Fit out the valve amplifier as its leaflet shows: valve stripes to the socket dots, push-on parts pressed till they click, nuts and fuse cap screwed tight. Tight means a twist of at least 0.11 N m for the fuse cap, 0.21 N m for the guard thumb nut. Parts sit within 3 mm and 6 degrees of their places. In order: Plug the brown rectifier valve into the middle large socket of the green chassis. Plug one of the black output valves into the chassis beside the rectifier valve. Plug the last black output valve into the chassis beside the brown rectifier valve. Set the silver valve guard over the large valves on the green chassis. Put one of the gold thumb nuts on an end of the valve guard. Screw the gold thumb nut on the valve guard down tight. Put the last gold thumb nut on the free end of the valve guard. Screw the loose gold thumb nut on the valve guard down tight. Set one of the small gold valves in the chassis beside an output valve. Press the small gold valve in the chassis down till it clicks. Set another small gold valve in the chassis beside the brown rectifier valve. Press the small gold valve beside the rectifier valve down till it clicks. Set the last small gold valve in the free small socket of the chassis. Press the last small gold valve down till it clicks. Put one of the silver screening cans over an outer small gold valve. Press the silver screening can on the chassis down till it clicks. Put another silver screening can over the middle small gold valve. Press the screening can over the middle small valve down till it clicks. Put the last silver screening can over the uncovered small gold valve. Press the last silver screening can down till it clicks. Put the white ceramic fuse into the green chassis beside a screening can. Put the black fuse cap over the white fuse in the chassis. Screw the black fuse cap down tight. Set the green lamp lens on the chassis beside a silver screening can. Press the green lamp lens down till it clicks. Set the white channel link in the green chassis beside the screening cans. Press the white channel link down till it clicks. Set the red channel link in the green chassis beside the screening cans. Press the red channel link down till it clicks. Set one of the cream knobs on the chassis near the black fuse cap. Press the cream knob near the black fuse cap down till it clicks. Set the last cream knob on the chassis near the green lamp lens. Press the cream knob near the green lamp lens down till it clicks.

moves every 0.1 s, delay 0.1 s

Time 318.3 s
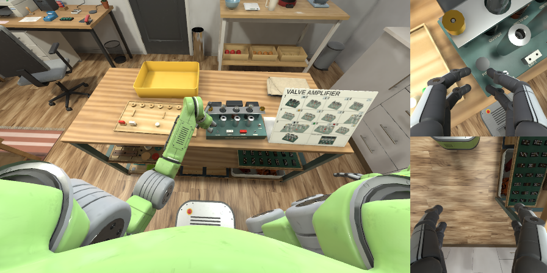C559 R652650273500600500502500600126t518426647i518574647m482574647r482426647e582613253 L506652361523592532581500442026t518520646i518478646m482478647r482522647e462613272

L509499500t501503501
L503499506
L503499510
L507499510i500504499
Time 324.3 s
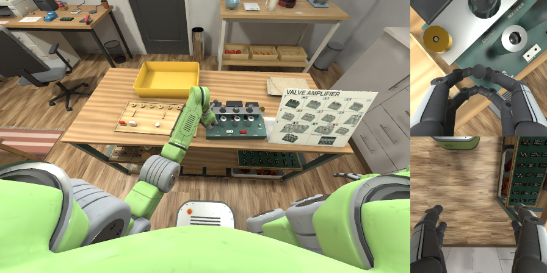C559 R652651272500600500502500600126t518426647i518574647m482574647r482426647e582614252 L508653364518597517569500427018t519517646i518483646m482495642r482505642e467606283

L498497500501510499500i501529486m500515492
hold
L500497499500502500500t499480491i501528487r500486493
Li501527488m500514493
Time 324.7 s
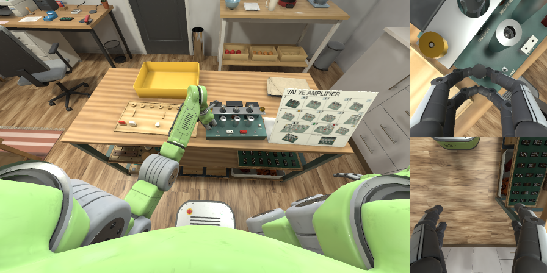C559 R652651272500600500502500600126t518426647i518574647m482574647r482426647e582614252 L508653364521597516560500420018t519517647i518483646m482495642r482505642e466606283

Lt499481491i501526488m500513493r500487493
Lt499486494i501520492m500510495r500490495
Lt500495499i500507498m500504499r500497499
Lt500501500i500499500m500499500r500501500
Lt500501500m500499500r500501500
Lt500501499i500499499m500498499r500501499
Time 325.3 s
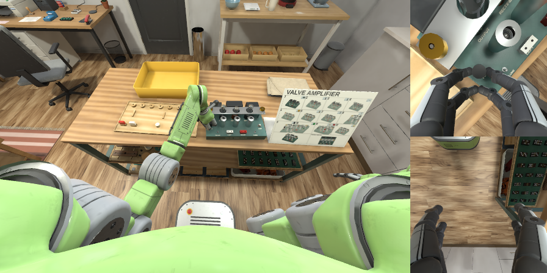C559 R652651272500600500502500600126t518426647i518574647m482574647r482426647e582614252 L508653364520597515559500419021t519519647i518482647m482494643r482506643e466605284

Lt500502499i500499499m500498499r500502499
Lt500505499i500497499m500493501r500507501
Lt499504500i500496500m500489503r500511503
Lt499501500i500497500m500488504r500512504
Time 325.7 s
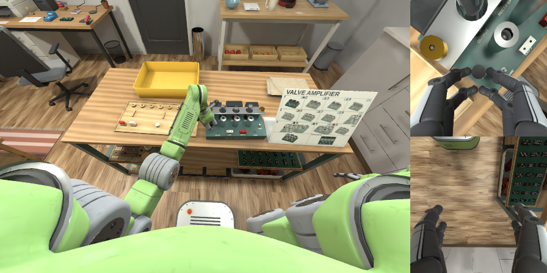C559 R652651273500600500502500600126t518426647i518574647m482574647r482426647e582614253 L508652364521597515559500419027t519522646i518479646m482491642r482509642e466605284

Li500499500m500491503r500509503
Li500501500r500506502
Lm500497501
L499499499500498500500
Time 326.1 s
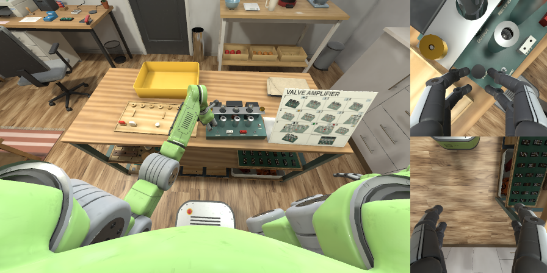C559 R652651273500600500502500600126t518426647i518574647m482574647r482426647e582614253 L508653364521597515559500419031t518523646i518476646m482479646r482521646e466605284

L500499499500493500500
L501499498500487500500m500499500r500501500
L502500497499483501500
L502500497499483501500
